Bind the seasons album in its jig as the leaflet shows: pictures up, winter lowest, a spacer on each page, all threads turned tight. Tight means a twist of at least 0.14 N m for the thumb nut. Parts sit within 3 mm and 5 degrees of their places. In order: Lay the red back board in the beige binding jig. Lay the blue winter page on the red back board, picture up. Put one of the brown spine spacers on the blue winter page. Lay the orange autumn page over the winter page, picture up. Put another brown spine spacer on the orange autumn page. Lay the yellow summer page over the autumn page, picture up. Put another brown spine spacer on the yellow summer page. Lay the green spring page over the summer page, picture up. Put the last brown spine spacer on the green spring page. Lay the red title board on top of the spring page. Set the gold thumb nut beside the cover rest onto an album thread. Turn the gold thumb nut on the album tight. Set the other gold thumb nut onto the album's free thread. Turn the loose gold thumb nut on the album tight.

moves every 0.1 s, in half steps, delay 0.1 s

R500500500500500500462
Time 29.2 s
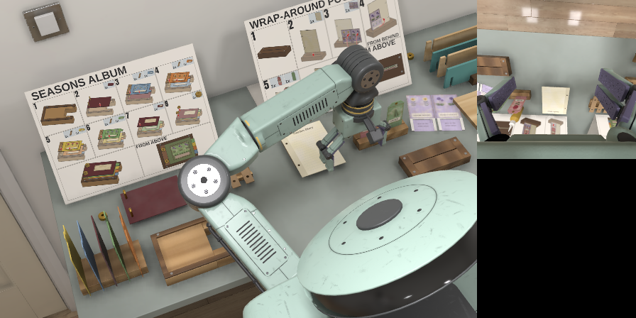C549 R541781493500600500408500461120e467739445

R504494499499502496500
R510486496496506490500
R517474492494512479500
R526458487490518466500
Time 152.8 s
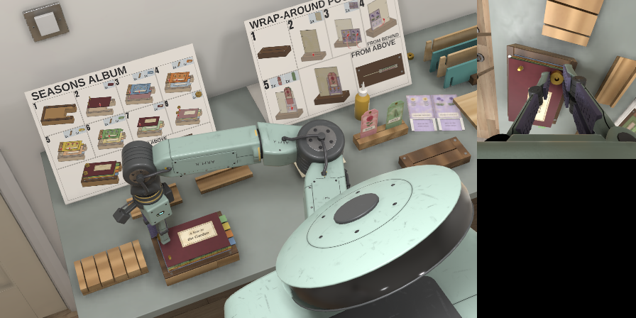C549 R431816473500600500463500593020e522756477

R500500500500618500500
R500500500500618500500e500480494
R500500500500620500500
R500500500500620500500
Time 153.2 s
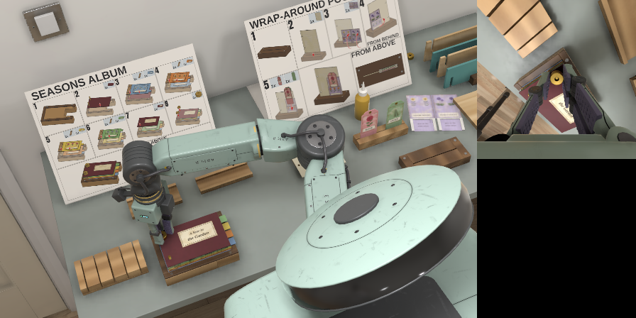C549 R431816473500600500547500588020e522751476

R500500500499618499500
R500500500499618499500
R500500500501616499500e500500500
R500500500501620499500
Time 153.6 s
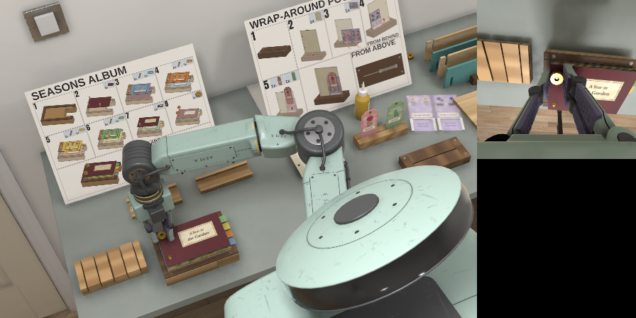C549 R431816473500600499598500522020e521747475

R500500500500618500500e499504501
R500500500500618500500e500508503
R500500500500618500500
R500500500500612500510
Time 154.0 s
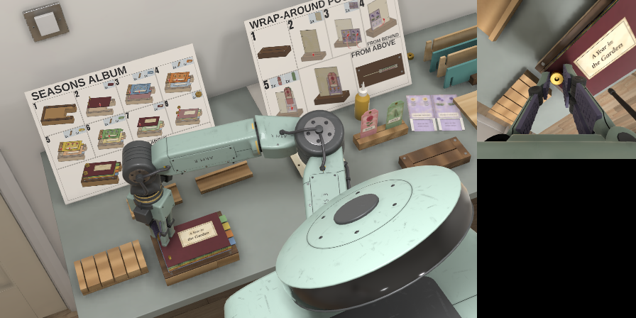C549 R431816473500600500580500440020e521747475

R500500500500570500508
R500500500500526500500
hold
R500500500500492500500
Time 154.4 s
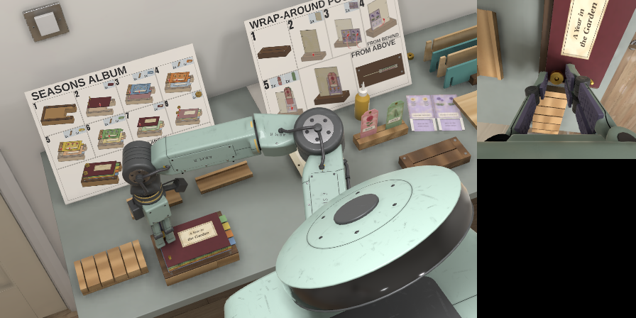C549 R431816473500600500548500412029e521744474

R500500500500452500500
R500500500500408500500e501530510
R500500500500386500500
R500502500500382500500
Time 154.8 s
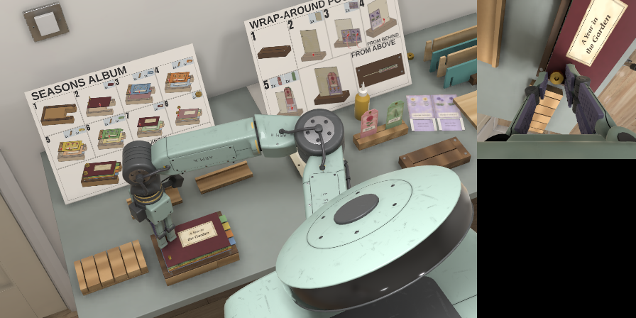C549 R431816473500600500581500441029e522749476

R500500500500380500500
R500500500500380500500
R500500500500382500500
R500500500500382500500
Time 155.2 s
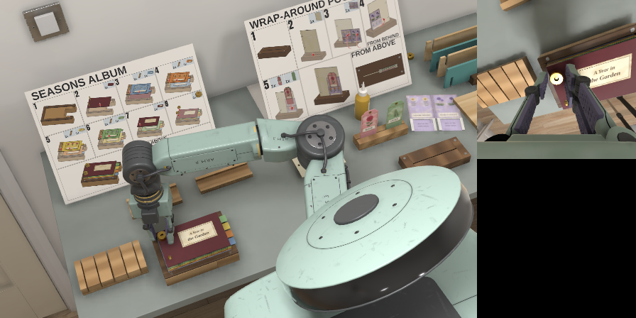C549 R431816473500600500597500524029e522754477

R499500499500382500500
R500500500500380500500
R501502499500382500500
R500500500500382500500e500528506
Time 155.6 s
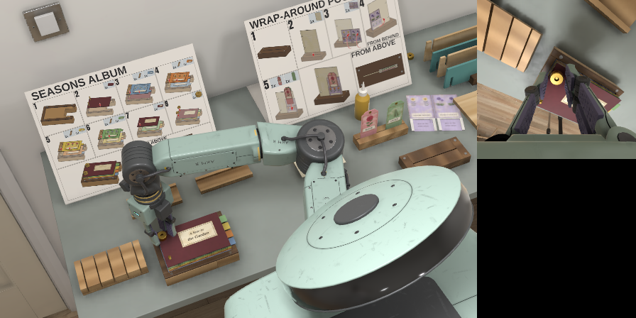C549 R431816473500600500546500589029e521759478

R500500500500380500500
R500500500500382500500
R500500500500384500500
R500500500500382500500
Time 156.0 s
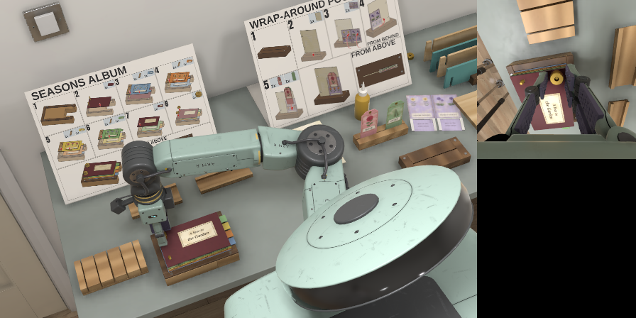C549 R431816473500600500463500593029e521763479

R501502501500380500500
R500500500500380500500
R500500500500380500500
R500500500500384500500
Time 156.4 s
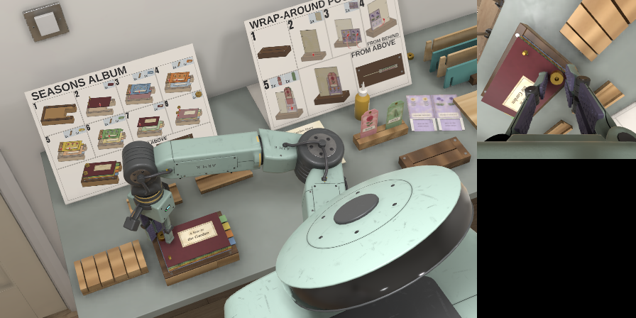C549 R431816473500600500405500531029e521766479

R500500500500384500500
R500500500500380500500
R500500500500380500500
R500500500500382500500e501486499
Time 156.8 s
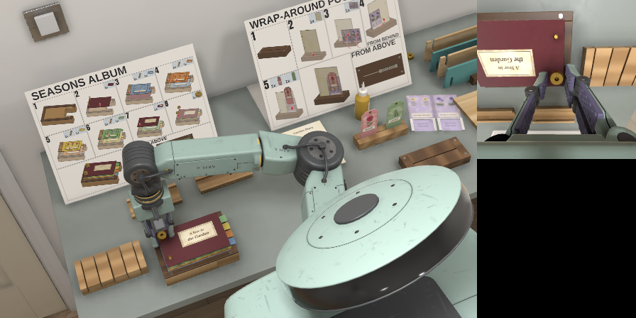C549 R431816473500600500414500449029e521769479

R500500500500382500500
R500500500500392500485
R500502500500430500500
R499500501500472500500
